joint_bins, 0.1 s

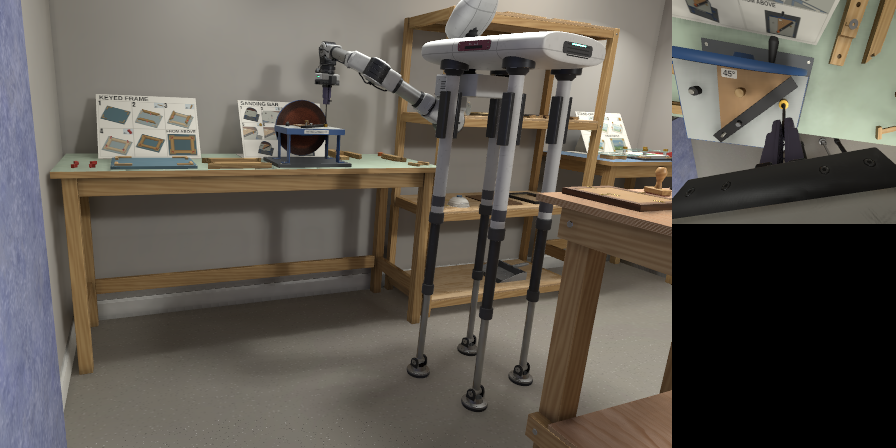R joints -70 118 83 74 64 103 -16, 728 265 1098, 0 0 -100, 13 -99 0, 4. Torso joints 568. Base. Camera -1113 1621 1111, 76 -60 -25, -61 -79 5

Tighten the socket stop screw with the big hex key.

128 128 128 127 128 128 88 0 127 128 128 128
